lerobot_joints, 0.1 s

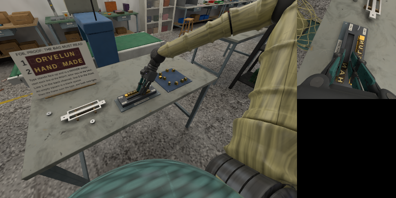R joints 138 43 29 114 -30 -46 -78, 648 -180 69, -10 49 -86, 98 19 0, 19. Torso joints 512. Base. Camera 126 -29 542, 65 -25 -72, -36 -93 0
{"j1.pos": 138.3, "j2.pos": 43.2, "j3.pos": 28.9, "j4.pos": 114.3, "j5.pos": -29.6, "j6.pos": -45.9, "j7.pos": -78.2, "grip.pos": 17, "t1.pos": 511.7, "forward.pos": 0.0, "left.pos": 0.0, "turn_left.pos": 0.0}

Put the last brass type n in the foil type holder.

{"j1.pos": 138.0, "j2.pos": 43.2, "j3.pos": 28.8, "j4.pos": 114.3, "j5.pos": -29.8, "j6.pos": -45.6, "j7.pos": -78.4, "grip.pos": 0, "t1.pos": 511.8, "forward.pos": 0.0, "left.pos": 0.0, "turn_left.pos": 0.0}
